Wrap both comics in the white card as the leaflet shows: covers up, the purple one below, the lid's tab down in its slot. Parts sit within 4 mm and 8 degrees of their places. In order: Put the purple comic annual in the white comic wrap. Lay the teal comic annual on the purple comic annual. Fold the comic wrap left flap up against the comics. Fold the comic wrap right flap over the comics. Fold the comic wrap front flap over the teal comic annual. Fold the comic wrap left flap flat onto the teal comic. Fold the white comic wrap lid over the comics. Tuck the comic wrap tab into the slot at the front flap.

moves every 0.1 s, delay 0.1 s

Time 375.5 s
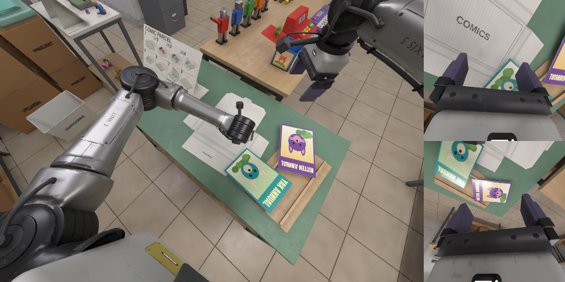C564 R564575330498600502497498600094e585534250 L528639325512590543597499475094e447579330

hold
hold
hold
hold
R507510498500506500460 L504501500500500500460
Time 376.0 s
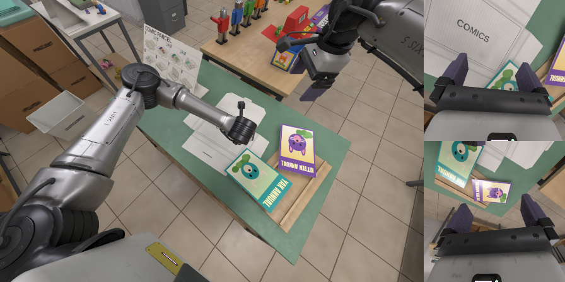C564 R564575330498600502497498600094e585534250 L529638325512589544597500474094e448578330

R515520497501511501460 L508503500500500500460
R522527495501515501460 L514505500500500500460
R524530495501518501500 L517506501
R524532495502519501500 L521507501500500500460
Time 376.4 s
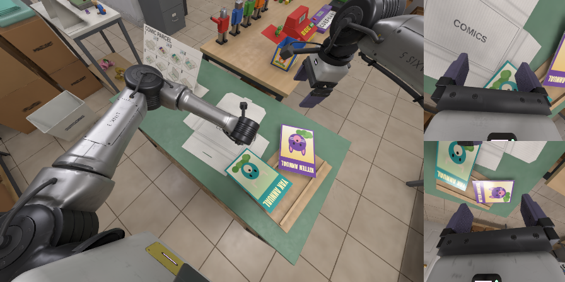C564 R571584328498600503514497599091e591538247 L533640325511589544597500474083e453579329

R524532495502519501460 L523508502500500500460
R525531494501519501460 L525508501499500500460
R525532494501519501460 L525508501500500499460
R525532495502519501460 L525508502500500499460
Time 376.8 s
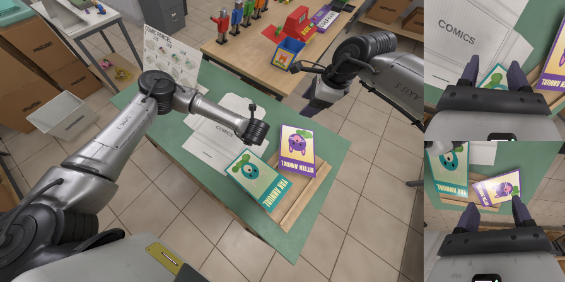C564 R581598326497600506542496591055e598544243 L543643326511589543597500475047e462582326

R525532494502518501460e512511492 L525508501500501500460
R524532494501518501460 L525508501500501500467
R525531495501519501500 L525508502
R525532495502519501500 L525509502
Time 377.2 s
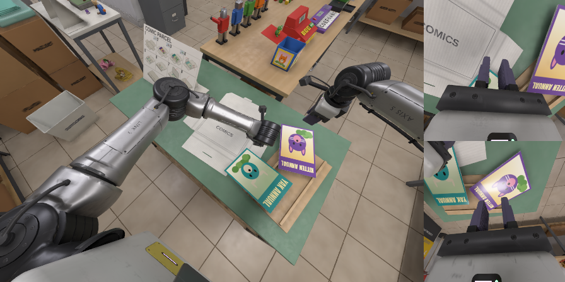C564 R592612323498600508565495576019e603550240 L554647327512589543597500474011e472585322

R525531494502519501500 L525509501
R525532494501518501500 L525508501
R525532495501518501500 L524508501
R524532495502519501500 L524508502
